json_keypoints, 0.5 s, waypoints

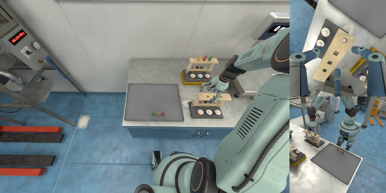R 435 -213 195, 0 0 -100, 100 2 0, 81, tips 0 -49 146, 42 24 146, -42 24 146. Base. Camera 40 212 782, 52 2 -85, 3 -100 0
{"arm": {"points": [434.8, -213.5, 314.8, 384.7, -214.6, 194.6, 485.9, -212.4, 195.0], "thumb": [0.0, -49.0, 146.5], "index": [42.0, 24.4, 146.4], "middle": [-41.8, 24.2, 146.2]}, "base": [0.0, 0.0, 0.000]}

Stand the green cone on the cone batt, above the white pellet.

{"arm": {"points": [405.8, -90.9, 318.0, 376.9, -91.1, 198.0, 434.8, -89.8, 198.0], "thumb": [0.0, -25.0, 146.5], "index": [22.6, 12.9, 146.5], "middle": [-22.4, 12.7, 146.3]}}
